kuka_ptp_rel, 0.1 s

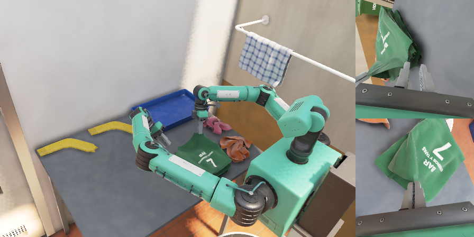R joints 91 26 -84 90 -68 94 9, 554 -41 151, -31 19 -93, -79 50 36, 2. L joints 92 20 -107 54 -35 102 -28, 636 116 88, -66 -38 -65, 56 33 -76, 20. Torso joints 537. Base. Camera -153 866 1100, 55 -57 -61, -67 -74 9

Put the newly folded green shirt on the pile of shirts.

R: PTP_REL {A1 0.55, A2 -0.25, A3 0.08, A4 0.78, A5 -0.07, A6 -0.07, A7 1.33}
R: GRIP(0.5)
